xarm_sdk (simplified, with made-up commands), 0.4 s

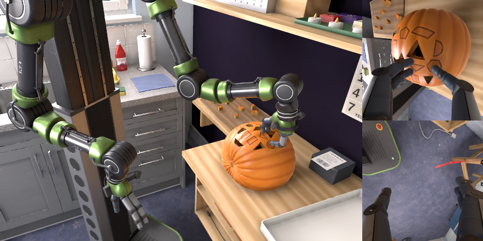R 257 -204 67, 30 -6 -95, 94 -14 31, 126, tips 0 -75 146, 12 74 147, -12 74 147. L 544 267 211, -39 40 -83, 71 -45 -55, 35, tips 0 26 145, 12 -26 147, -12 -26 147. Base. Camera 728 -599 778, -48 71 -52, 84 55 -1
right.set_servo_cartesian([257.5, -203.7, 66.9, 161.9, 0.8, 81.2])
right.set_gripper_position(850)
right.move_thumb(0.0, -74.9, 145.6)
right.move_index(11.5, 73.7, 146.7)
right.move_middle(-11.5, 73.7, 146.7)
left.set_servo_cartesian([543.8, 267.3, 210.9, -146.6, -5.8, 53.6])
left.set_gripper_position(238)
left.move_thumb(0.0, 26.3, 145.3)
left.move_index(11.5, -26.2, 146.9)
left.move_middle(-11.5, -26.1, 146.6)
base.move(0.0, 0.0, 0.0)

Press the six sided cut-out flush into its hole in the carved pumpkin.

right.set_servo_cartesian([257.8, -203.9, 66.8, 161.9, 0.9, 81.2])
right.move_index(11.5, 73.6, 146.8)
right.move_middle(-11.5, 73.6, 146.8)
left.set_servo_cartesian([540.6, 270.4, 203.0, -146.4, -5.8, 53.6])
left.set_gripper_position(240)
left.move_thumb(0.0, 26.6, 145.3)
left.move_index(11.5, -25.9, 146.9)
left.move_middle(-11.5, -26.4, 146.9)
base.move(0.0, -0.2, 0.0)
